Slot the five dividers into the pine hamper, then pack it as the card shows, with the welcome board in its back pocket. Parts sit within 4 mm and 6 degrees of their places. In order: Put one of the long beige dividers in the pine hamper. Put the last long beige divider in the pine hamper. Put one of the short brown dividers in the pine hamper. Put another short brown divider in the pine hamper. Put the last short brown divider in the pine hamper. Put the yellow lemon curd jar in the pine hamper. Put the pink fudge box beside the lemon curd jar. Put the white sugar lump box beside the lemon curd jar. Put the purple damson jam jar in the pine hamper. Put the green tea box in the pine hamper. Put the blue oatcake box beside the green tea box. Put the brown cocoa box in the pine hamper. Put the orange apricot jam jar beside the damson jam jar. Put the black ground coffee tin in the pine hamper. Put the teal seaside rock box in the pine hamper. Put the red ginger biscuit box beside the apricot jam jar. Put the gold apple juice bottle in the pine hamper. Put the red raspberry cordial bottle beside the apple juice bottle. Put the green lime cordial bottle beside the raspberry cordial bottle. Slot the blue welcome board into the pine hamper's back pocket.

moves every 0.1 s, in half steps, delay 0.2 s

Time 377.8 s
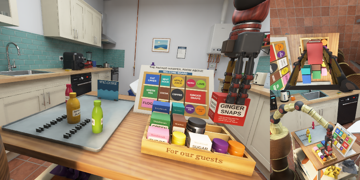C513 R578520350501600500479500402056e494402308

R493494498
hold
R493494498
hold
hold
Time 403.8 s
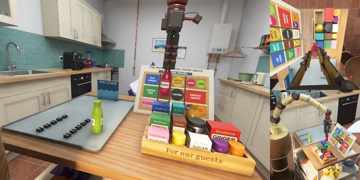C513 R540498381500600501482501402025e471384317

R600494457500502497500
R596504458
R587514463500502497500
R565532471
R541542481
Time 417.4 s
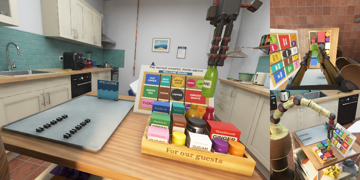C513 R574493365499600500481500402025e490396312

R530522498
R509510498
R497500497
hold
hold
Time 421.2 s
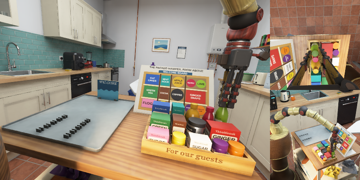C513 R585530364500600500480500402025e501418316

R496514498
hold
R495498497
hold
hold
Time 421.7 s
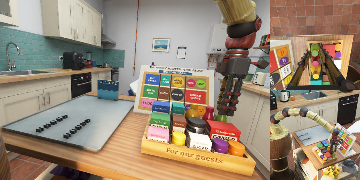C513 R585535364500600500480500402038e502421317

hold
hold
R496488498
R494476500
R488456505
R479440512500502500483
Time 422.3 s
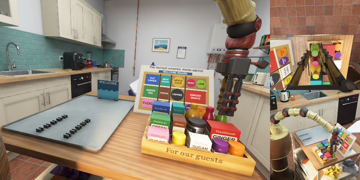C513 R585534364500600500480500402038e502420317

R459438532
R438448547
R423458560
R418462567
R415464567
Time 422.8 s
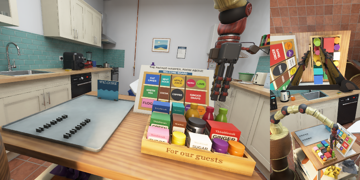C513 R575521372500600500479500402028e493408320

R416464565
R416462565
R415464567
R415464567
R415466567
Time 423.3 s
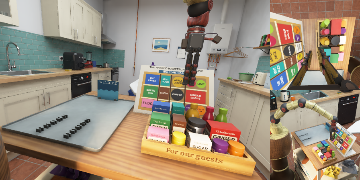C513 R553513390500600500479500402021e480399327

R416466565
R418464567
R415464567
R415464567
R415462567
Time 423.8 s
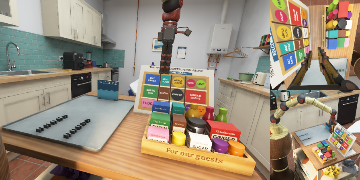C513 R531504409500600500479500402021e467394334

R416464565
R416466565
R415468567
R416476568
R418490567
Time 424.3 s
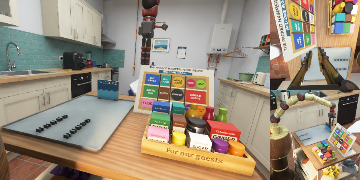C513 R509496427500600500479500402021e456393341

R420516563
R421534561502500499500
R424550559
R427556556
R429558555
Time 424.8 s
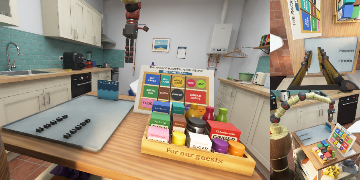C513 R487499444501600500479500402021e448401352

R429558555
R429558555
R432558552
R441554545
R456548535
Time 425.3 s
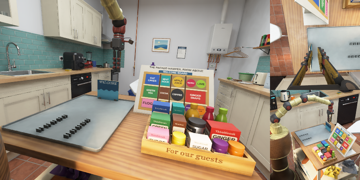C513 R468516460501600500479500402021e440416364

R476530518
R491514505
hold
hold
hold
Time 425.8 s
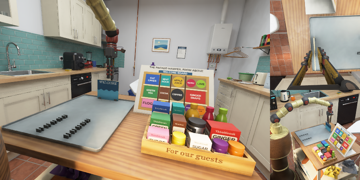C513 R460525467501600500479500402021e437423368

hold
hold
hold
R505496496
R506496495
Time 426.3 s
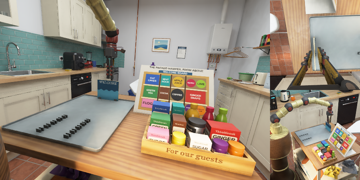C513 R460525467500600500479501402021e437423368

hold
hold
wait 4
R502500496
R502504499
R502516499
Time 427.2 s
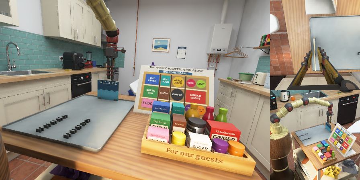C513 R460525467500600501479501402021e437423368

R502524499
R502528499
R502522499501500502479
R500516494
R500508494
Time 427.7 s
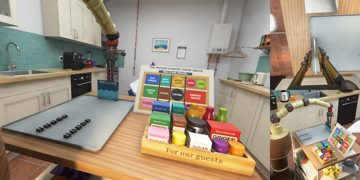C513 R460531468500600500479500402021e438428370

hold
hold
hold
hold
hold
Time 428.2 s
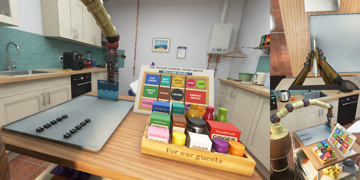C513 R460533468500600501479501402005e438428370

R502488496
R502476496
R505448493
R510426487
R520404478
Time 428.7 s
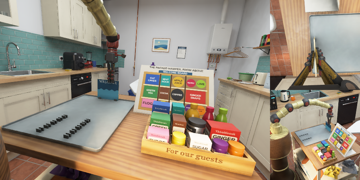C513 R461531468500600501479501402004e438425369

R530398470
R538394465
R540398464
R541398465
R543396464
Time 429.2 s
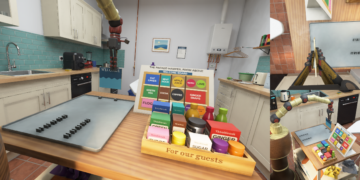C513 R467506461500600501479501402004e440409361

R541396462
R540396461
R542398460
R545404460
R554426452
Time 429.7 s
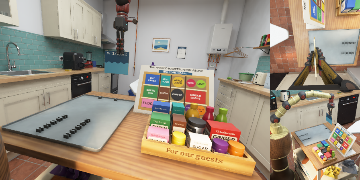C513 R478480452500600501479501402004e444396351

R563450444
R574484435
R580510430499500498500
R581526429
R580528427
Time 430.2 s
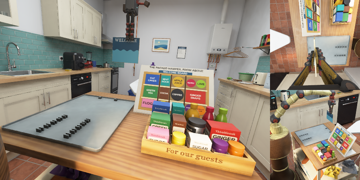C513 R494467439500600501479501402004e451389342

R580530427
R580530427
R578530429
R578528429
R578530429
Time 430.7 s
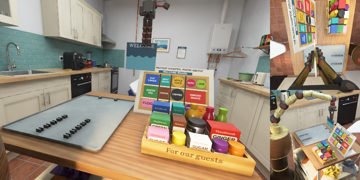C513 R517476420500600501479501402004e460387333

R577530430
R577530430
R577532427
R578530429
R578530429
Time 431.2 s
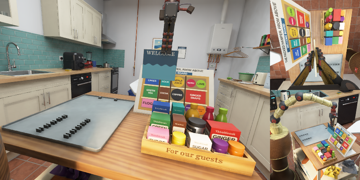C513 R539485402500600500479500402004e471389326

R575530431
R572534434
R559534445
R543534458
R522524476
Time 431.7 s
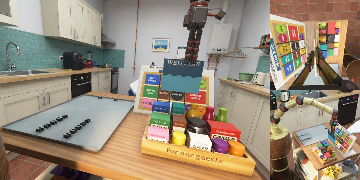C513 R561495384500600500479500402004e482396321

R507512489
hold
hold
hold
hold
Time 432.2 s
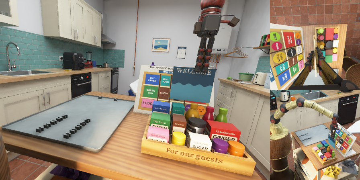C513 R565500380501600500479500402004e485398320

hold
hold
R494496500
R492494499
R492494499
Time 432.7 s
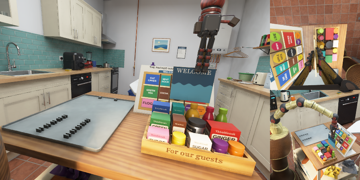C513 R565500380500600500479500402004e485398320

hold
hold
hold
hold
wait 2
R495502497
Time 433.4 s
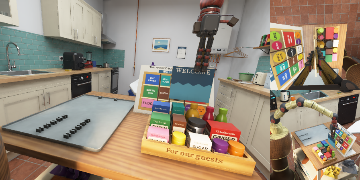C513 R565500380500600500479500402004e484397320

R496512495
R497532497
R497548497501502502500
R496558498
R496556498
R496552498
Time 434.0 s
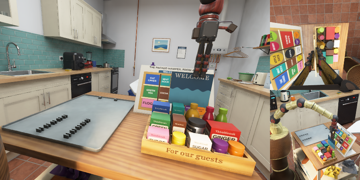C513 R565509380500600500478500402004e487402321

R497542497
R497524497
R497510497
R496502498
hold
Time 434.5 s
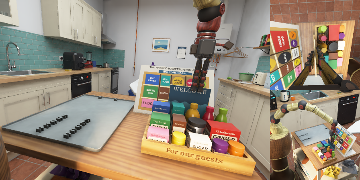C513 R565521380500600500478500402004e489406323

hold
hold
R499494498498500501500
R501494502495500504500
R504496505494500505500
R504496505492500506500
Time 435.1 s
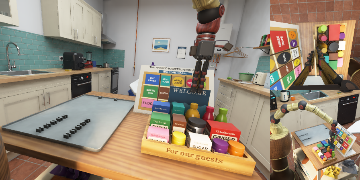C513 R565521380499600500478499402004e489408324

R502498506492500506500
R502496506494500505500
R500498503495500504500
R500498500
R497502497
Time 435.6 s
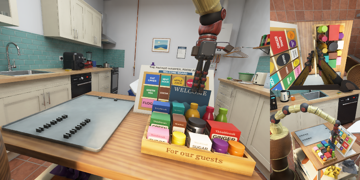C513 R567521382493600493478492403004e493415327

R497500500
R497500503
R498498504
R498498504
R500498506
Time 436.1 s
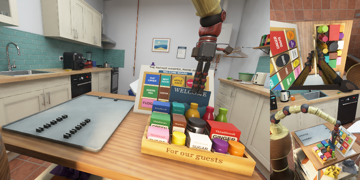C513 R567523383493599493478491403004e493416328

R500498503
R503498497504498499500
R502498493506500498500
R498498488507500496500
R495500488506500495500
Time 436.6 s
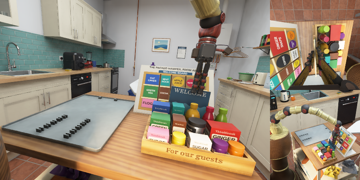C513 R567523383493599493479491403004e494417328

R495500488506500495500
R495500488503500495500
R494502490503500495500
R492504491503500495500
R491502492503500495500
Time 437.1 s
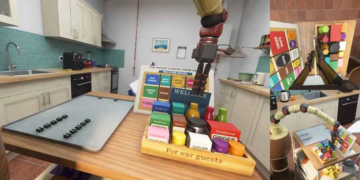C513 R567524381495600498479497402004e492412325

R491500492503500495500
R492500494
R495496497
hold
hold
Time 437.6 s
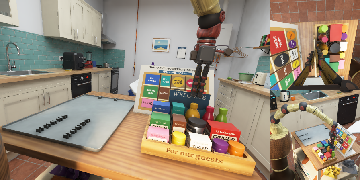C513 R565526380499600501479500402004e490409323

R496498498499500498500
R496502498
R496506498499502498500
R496508498
R495506497499500498500
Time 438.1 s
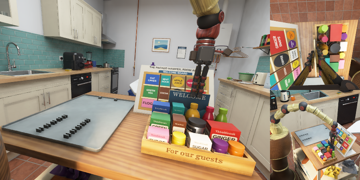C513 R565526380499600500479500402004e490409324

R495506497500500497500
R496504498500502497514
R496500498
hold
hold
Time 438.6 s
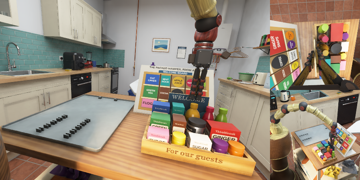C513 R565529380501600500478500403004e490410324

hold
hold
hold
hold
hold
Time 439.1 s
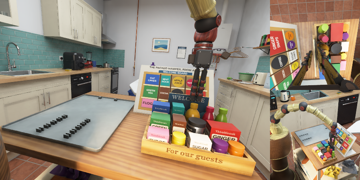C513 R565529380501600500477500403020e490410324

hold
R499490498
R496480498
R493460495
R488440492
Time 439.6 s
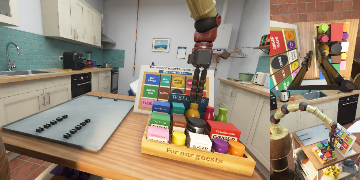C513 R565528380501600500477500403020e489409324

R479422484
R467418476500500500540
R456416466
R449418462
R445422457
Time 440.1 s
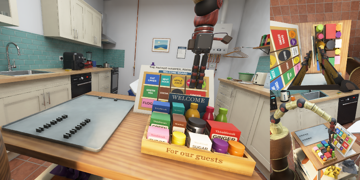C513 R559512376502600500477501403020e481394318

R444428456
R441448455
R441472455
R445500457
R453516463
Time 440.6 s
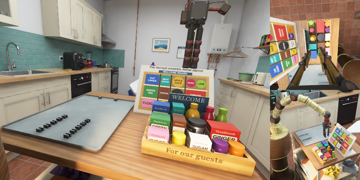C513 R545495365502600500477501403041e467378307

R468518475500500503500
R484510487
R493502495
hold
hold
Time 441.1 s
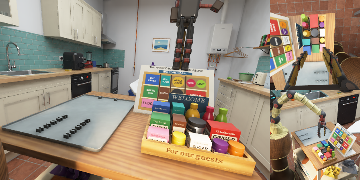C513 R537499358501600500477501403060e464376305

hold
hold
hold
hold
hold
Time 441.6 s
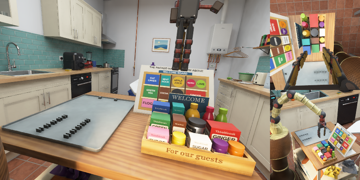C513 R537498358501600500477500403060e464376305

hold
hold
hold
hold
hold
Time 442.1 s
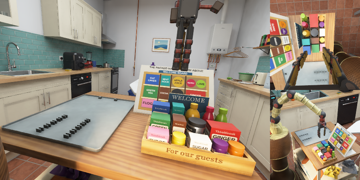C513 R537498358501600500477500403060e464376305

done
